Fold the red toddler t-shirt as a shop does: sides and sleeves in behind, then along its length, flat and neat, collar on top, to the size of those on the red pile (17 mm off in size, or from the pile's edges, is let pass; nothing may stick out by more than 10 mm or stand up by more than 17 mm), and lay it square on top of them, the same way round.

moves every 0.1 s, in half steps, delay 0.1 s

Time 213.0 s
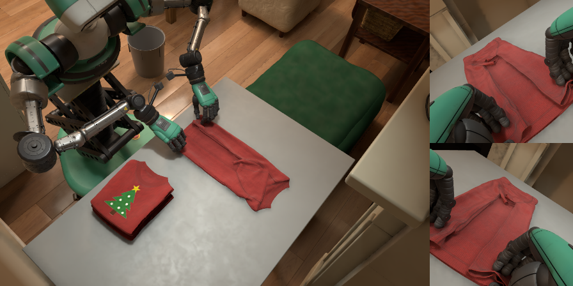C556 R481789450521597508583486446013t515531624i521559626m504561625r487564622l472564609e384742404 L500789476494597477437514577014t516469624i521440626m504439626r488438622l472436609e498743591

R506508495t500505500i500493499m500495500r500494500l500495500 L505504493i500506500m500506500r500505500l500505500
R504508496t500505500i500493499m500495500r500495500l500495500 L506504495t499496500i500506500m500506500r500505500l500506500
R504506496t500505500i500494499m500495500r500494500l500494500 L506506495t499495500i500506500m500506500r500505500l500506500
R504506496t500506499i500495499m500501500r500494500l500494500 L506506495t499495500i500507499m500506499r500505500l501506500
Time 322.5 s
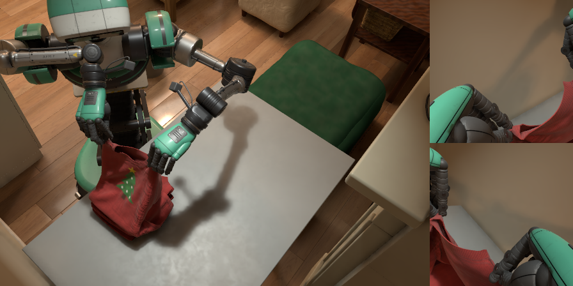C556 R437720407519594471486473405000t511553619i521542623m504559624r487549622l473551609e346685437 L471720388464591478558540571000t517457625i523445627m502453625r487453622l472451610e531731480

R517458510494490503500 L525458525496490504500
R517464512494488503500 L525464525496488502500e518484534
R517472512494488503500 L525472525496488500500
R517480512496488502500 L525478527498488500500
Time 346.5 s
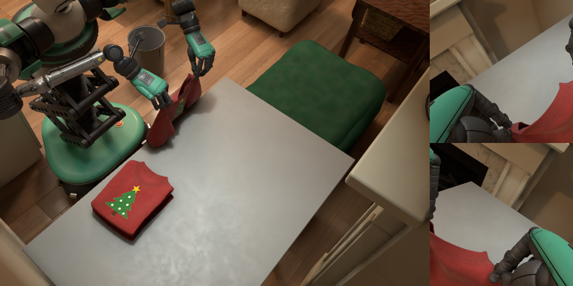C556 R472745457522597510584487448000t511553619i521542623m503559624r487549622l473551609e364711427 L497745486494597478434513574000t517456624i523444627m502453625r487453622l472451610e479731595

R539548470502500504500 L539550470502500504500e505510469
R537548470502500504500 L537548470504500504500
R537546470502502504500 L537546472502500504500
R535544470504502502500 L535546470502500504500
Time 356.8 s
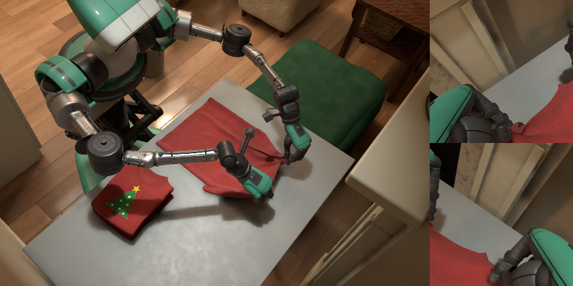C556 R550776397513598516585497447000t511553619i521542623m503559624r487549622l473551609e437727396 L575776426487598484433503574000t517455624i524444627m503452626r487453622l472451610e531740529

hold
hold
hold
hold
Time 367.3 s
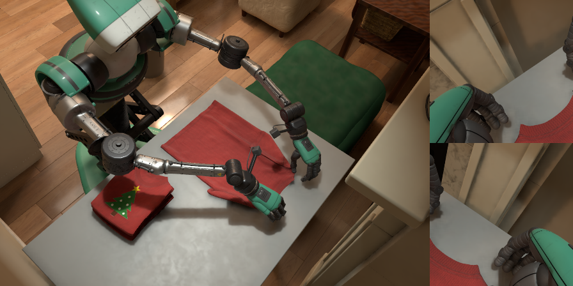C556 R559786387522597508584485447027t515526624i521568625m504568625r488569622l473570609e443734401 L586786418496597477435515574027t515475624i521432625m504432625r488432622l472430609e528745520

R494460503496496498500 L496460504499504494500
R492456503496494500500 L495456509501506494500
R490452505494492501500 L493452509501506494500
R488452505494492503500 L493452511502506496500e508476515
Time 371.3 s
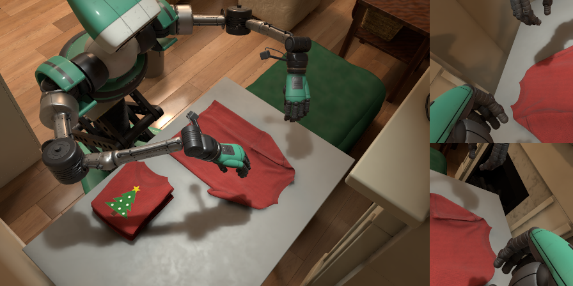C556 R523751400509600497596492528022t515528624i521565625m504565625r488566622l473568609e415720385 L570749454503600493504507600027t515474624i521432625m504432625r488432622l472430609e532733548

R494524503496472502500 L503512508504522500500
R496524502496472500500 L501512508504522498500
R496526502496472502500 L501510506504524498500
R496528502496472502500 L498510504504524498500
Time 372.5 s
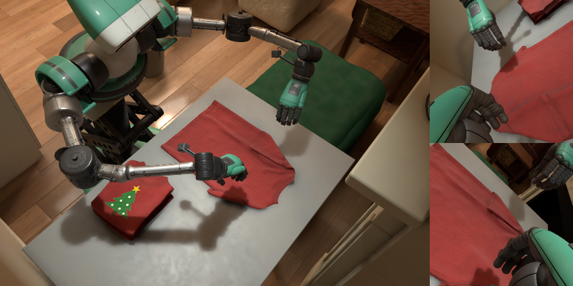C556 R521769401508599493563500578022t515528624i521565625m504565625r488566622l473568609e422730387 L569757458505600496550501587027t515474624i521432625m504432625r488432622l472430609e532734541

R500530500498478502500 L488516505502518498500
R500534500498480502500 L488514503500518500500
R500538502498480502500 L490514503500516500500
R500540500500482502500 L490514503500514498500
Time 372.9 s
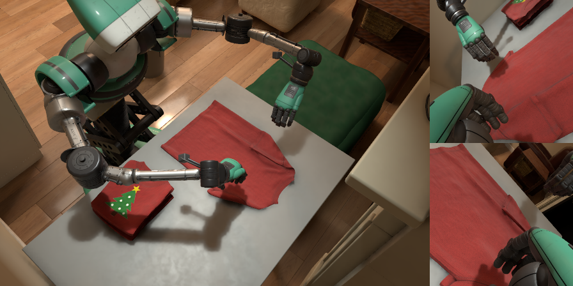C556 R521775401507600493552502585022t515528624i521565625m504565625r488566622l473568609e426733388 L567760458505600495559501580027t515474624i521432625m504432625r488432622l472430609e532735540

R500540500500482502500 L488514503500514498500
R500540500500482502500 L488512503500516500500
R500532502500486502500 L490508503502512500500
R500516500 L496504500
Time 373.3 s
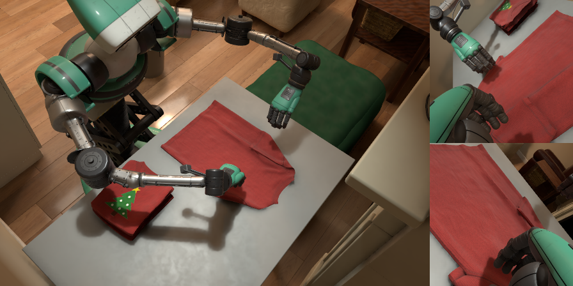C556 R522784401506600495541502591022t515528624i521565625m504565625r488566622l473568609e430737391 L565763459506600495567500574027t515474624i521432625m504432625r488432622l472430609e532737539

hold
hold
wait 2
R498504498
R497506494500500502500
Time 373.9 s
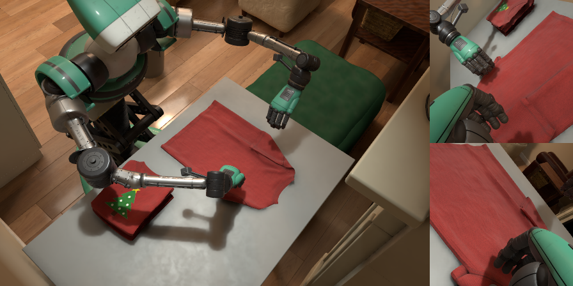C556 R521784401506600495541502591022t515528624i521565625m504565625r488566622l473568609e430738391 L565763459505600496567500574027t515474624i521432625m504432625r488432622l472430609e532736539

R497508492
R497508492
R497508494502500502500
R497508492
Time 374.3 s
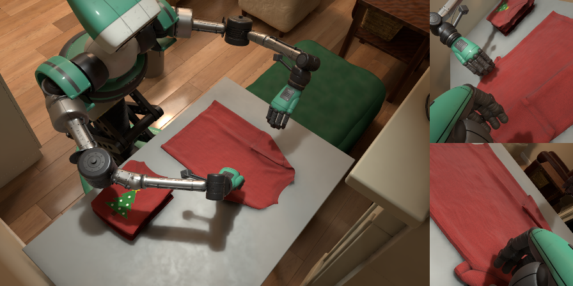C556 R521786399505600495541503591022t515528624i521565625m504565625r488566622l473568609e430738391 L565763459505600496567500574027t515474624i521432625m504432625r488432622l472430609e532736539

R497508494
R497508494500500502500e500496500
R498504496e502494500
hold
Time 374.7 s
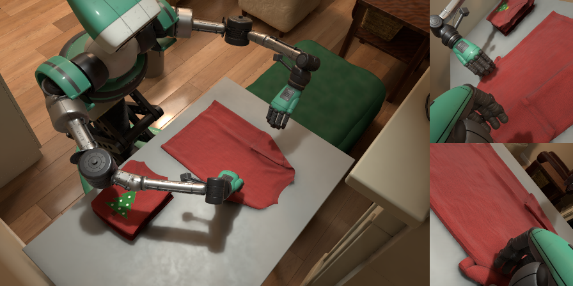C556 R520788398504600496541502591022t515528624i521565625m504565625r488566622l473568609e430738391 L565763459505600496567500574027t515474624i521432625m504432625r488432622l472430609e532737539

hold
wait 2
R500502500
R500504500
R500506500
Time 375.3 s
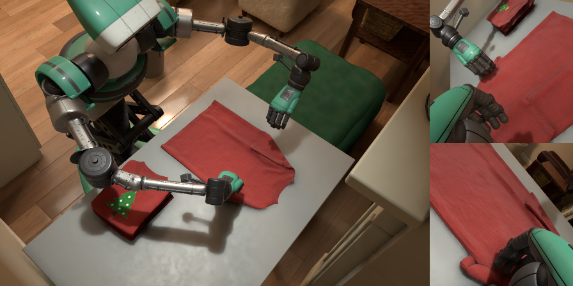C556 R520788398504600496541502591022t515528624i521565625m504565625r488566622l473568609e430738391 L565763459506600496567500574027t515474624i521432625m504432625r488432622l472430609e532737539

R500506500
R500506500
R500506500
R500506500
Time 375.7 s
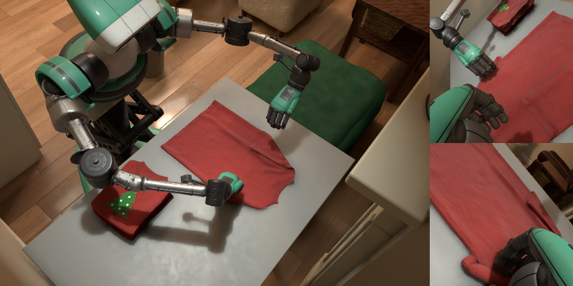C556 R520789398504600496541502591022t515528624i521565625m504565625r488566622l473568609e431739391 L565763459506600496567500574027t515474624i521432625m504432625r488432622l472430609e532737539

R500506500i500501500m500501500
hold
hold
R498506500
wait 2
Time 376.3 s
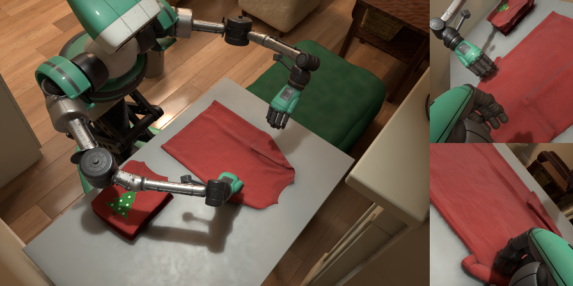C556 R520789398504600496541502591022t515528624i521565625m504565625r488566622l473568609e430739391 L565763459506600496567500574027t515474624i521432625m504432625r488432622l472430609e532737539

R500506500t500503500i500499501m500498501r500497500l500498500
R500506502t500505500i500497501m500496501r500495500l500496500
R502506504t500505500i500496500m500496500r500495500l500496500
R502508504t500505500i500494500m500494500r500495500l500496500 L500500500
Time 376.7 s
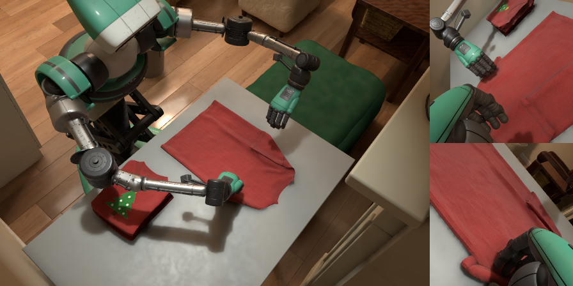C556 R521789399504600496541502591014t515533625i521561625m504561625r488561622l472564609e431739391 L565763459506600495567500574027t515474624i521432625m504432625r488432622l472430609e532737539

R502508504t500505500i500495500m500495500r500495500l500496500
R500506504t500505500i500495500m500495500r500495500l500496500
R500508504t500505500i500495500m500495500r500495500l500496500
Rt500505500i500495500m500495500r500495500l500496500
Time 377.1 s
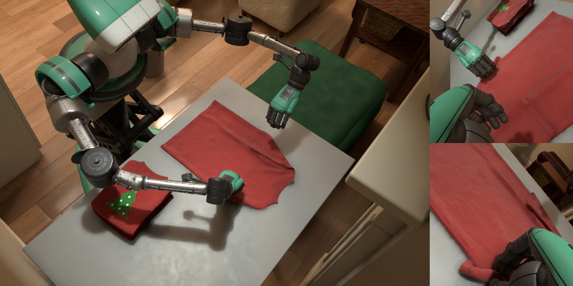C556 R521789400504600496541502591003t515537625i521556625m504556625r488556622l472560609e431739392 L565763459506600495567500574027t515474624i521432625m504432625r488432622l472430609e532737539

R500506500t500505500i500495500m500495500r500495500l500496500
Rt500508499i500494499m500494499r500495500l500496500
R498508498t500506499i500493498m500494499r500495500l500496500
R498508498t500505498i500497499m500496499r500496500l500495500
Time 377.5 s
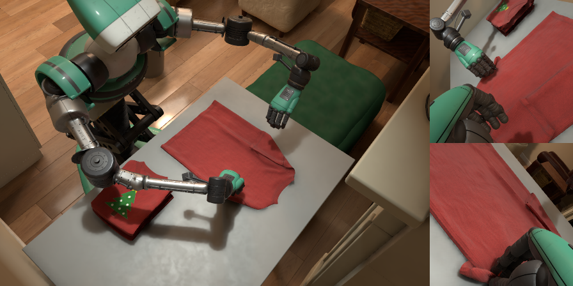C556 R522789400504600496541502591001t515537626i521553626m504552626r487550622l472555609e431739392 L565763459506600495567500574027t515474624i521432625m504432625r488432622l472430609e532737539

Rt501519493i499490496m501495497l501494500
Rt503533485i498484493m501492495
Rt505542478i498478490m501489494
hold
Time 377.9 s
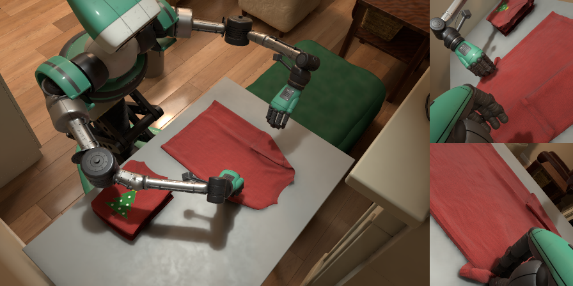C556 R521789400504600496541502591000t514538625i519552626m504552626r487547622l473549609e431739392 L565763459506600495567500574027t515474624i521432625m504432625r488432622l472430609e532737539

hold
hold
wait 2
R498492504496500502500
R499478508494500505500
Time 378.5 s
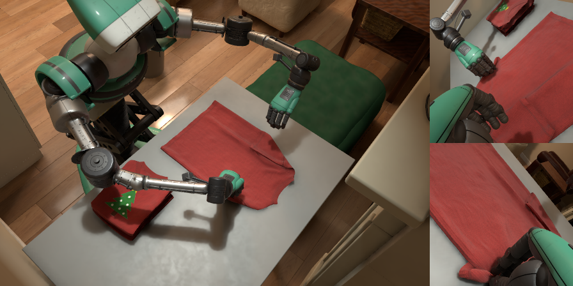C556 R521789400504600495541503591000t515539625i521553626m504552626r487547622l473549609e431739392 L565763459506600496567500574027t515474624i521432625m504432625r488432622l472430609e532737539

R501466512492500505500
R501462514490502505500i498477489
R504464516488502505500
R504466516487500507500
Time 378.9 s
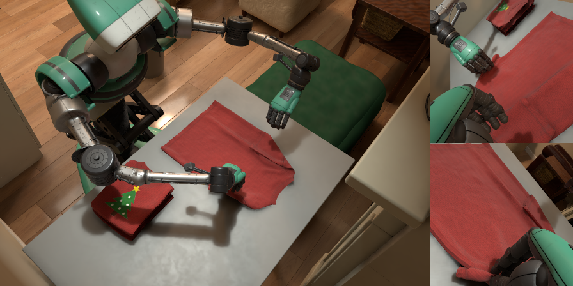C556 R522782403500599489542510590000t516539625i522553626m504551626r487547622l473549609e432735392 L565763459506600496567500574027t515474624i521432625m504432625r488432622l472430609e532737539

R506468517487500507500
R506466517485500508500
R506466519483502508500
R506468519481502508500e520464518
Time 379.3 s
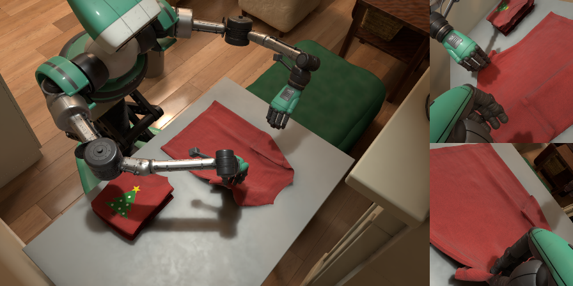C556 R523775406495597478541522588000t516539625i522553626m504551626r487547622l473549609e436729395 L565763459506600496567500574027t515474624i521432625m504432625r488432622l472430609e532737539

R508472519481500508500e524464522
R508474517481500508500
R505482513481502510500
R503482510481502508500
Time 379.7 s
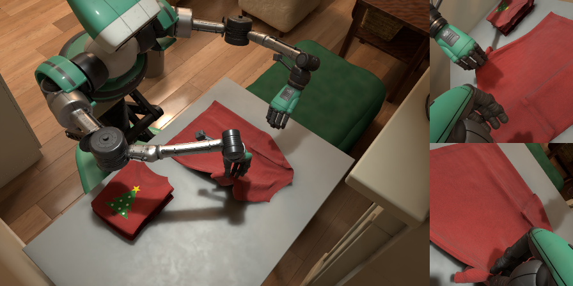C556 R524770409489593465540536584000t516539625i522553626m504551626r487547622l473549609e441723399 L565763459505600496567500574027t515474624i521432625m504432625r488432622l472430609e532736539

R503484510483500508500
R503484510483500508500
R503486508483500508500
R503490508485500508500
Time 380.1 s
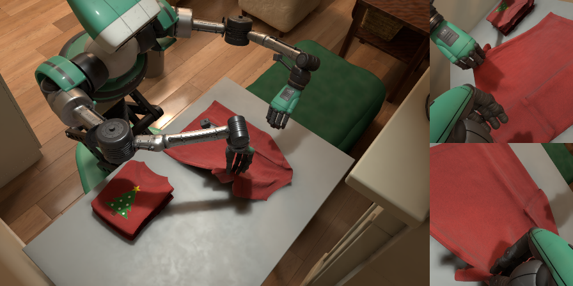C556 R525767410483587454538548579000t516539625i522553626m504551626r487547622l473549609e444719403 L565763459506600496567500574027t515474624i521432625m504432625r488432622l472430609e532736539

R501492506487500505500
R500494504487502505500
R500496504487502505500
R500496504488500505500
